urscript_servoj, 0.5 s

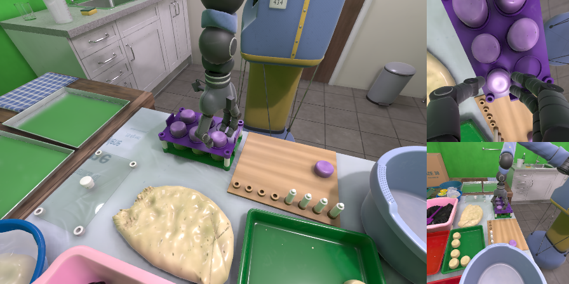R joints 118 32 -124 114 -64 14 16, 706 -155 103, 1 0 -100, -88 47 -1, 52, tips 0 -38 176, 15 37 178, -15 36 178. Torso joints 564. Camera 1119 -44 520, -66 -20 -72, -27 96 -2
servoj([2.0591, 0.5531, -2.1647, 1.9815, -1.1169, 0.2420, 0.2802])
rq_move(168)
set_thumb([0.000, -0.038, 0.176])
set_index([0.015, 0.037, 0.178])
set_middle([-0.015, 0.036, 0.178])
set_torso([0.564])

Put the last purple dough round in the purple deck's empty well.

servoj([2.0959, 0.5248, -2.1445, 1.9796, -1.1292, 0.2889, 0.3083])
rq_move(165)
set_index([0.015, 0.038, 0.178])
set_middle([-0.015, 0.037, 0.178])
set_torso([0.562])
